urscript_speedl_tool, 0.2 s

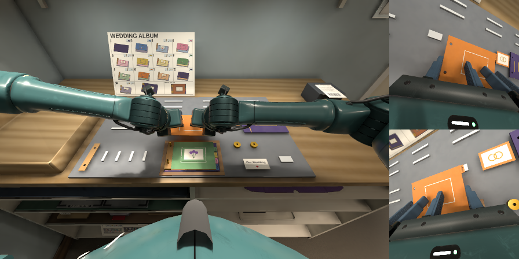R 32 360 399, -15 75 65, 98 20 -1, 51. L -80 359 397, 12 75 65, 98 -18 2, 51. Base. Head 0 44. Camera 434, 0 69 72, 100 0 0

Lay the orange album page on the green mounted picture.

speedl(in_tool([-0.143, 0.073, -0.132, 0.00, 0.00, 0.00]), a=5) # right
rq_move(139) # right
speedl(in_tool([-0.164, 0.072, -0.110, 0.00, 0.00, 0.00]), a=5) # left
rq_move(139) # left
set_base([0.000, 0.000, 0.00])
set_head([0.00, 0.00])
